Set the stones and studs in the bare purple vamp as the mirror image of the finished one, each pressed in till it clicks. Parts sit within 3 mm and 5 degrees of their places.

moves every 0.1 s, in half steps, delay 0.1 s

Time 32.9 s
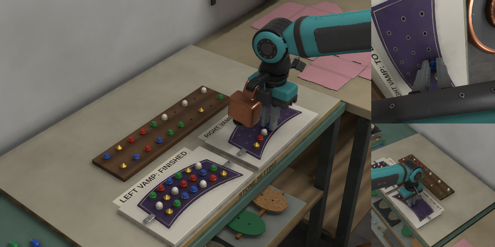C536 R548701528500600500576500435015

R501496498
R501482498
R501470498
R501466498
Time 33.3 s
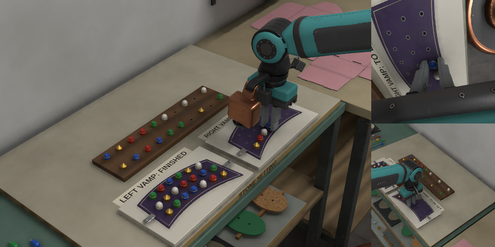C536 R548701528500600500576500435018

R502472499
hold
R502490501
hold
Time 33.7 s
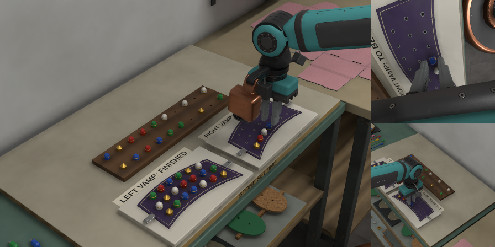C536 R548697528500600500576500435018

R500496500500500500482
R501498498
hold
hold
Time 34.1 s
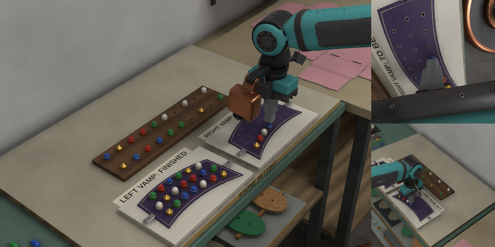C536 R548697528500600500576500435000

hold
R502508499
R502518499
R502528499
R500532500
R501528498
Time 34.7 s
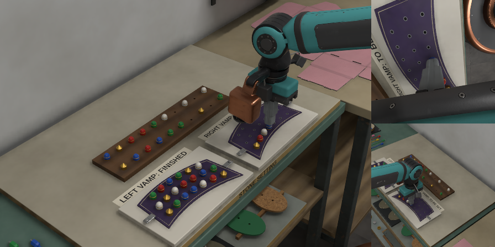C536 R548698528500600500576500435000

hold
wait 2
R501504498
R498484499498500499526
R480474496
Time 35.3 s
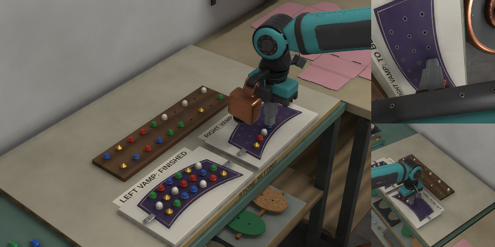C536 R548699528500600500576500435000

R454470493
R419474486
R389484481
R366494479
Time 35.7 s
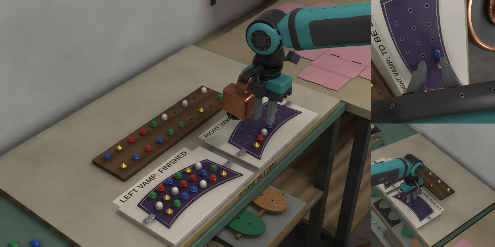C536 R543695527500600500576500435026

R357496476
R354498477
R353498477
R353498477
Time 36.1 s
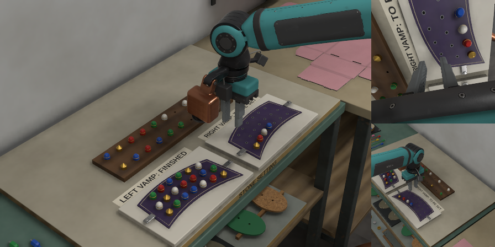C536 R522695524501600500576499435026

R353498477
R353500477
R358504478
R376512482
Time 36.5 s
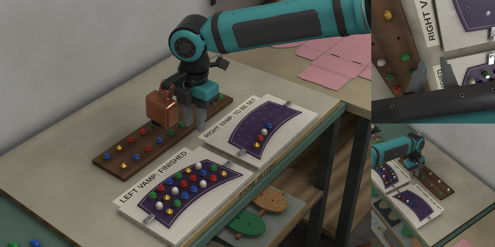C536 R497695520501600500576499435026

R401518483
R436516489
hold
hold
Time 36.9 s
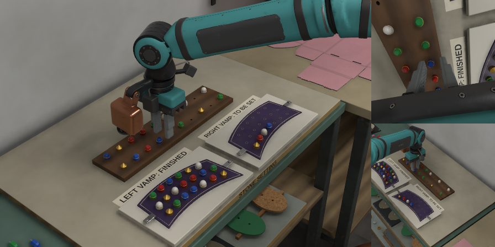C536 R482698518501600500576499435026

hold
hold
R502510501
R504522501
R504526501
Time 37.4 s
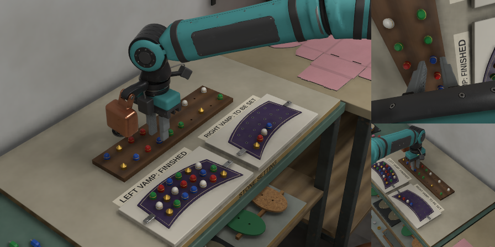C536 R481698518500600500576499435026

R504520501
R502510499
R502504499
hold
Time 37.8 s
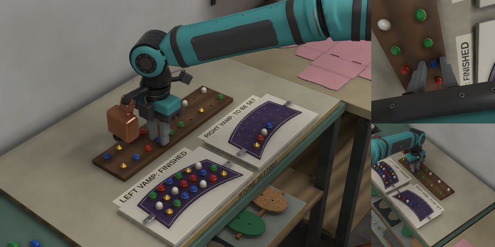C536 R481702518500600500576499435026

R502498499500500500474
hold
hold
hold
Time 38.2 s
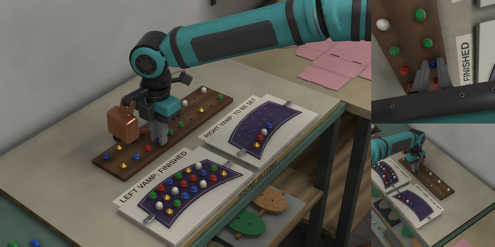C536 R481702518501600500576499435014

R502494501
R502478501
R506458502
R526446504
R552444509
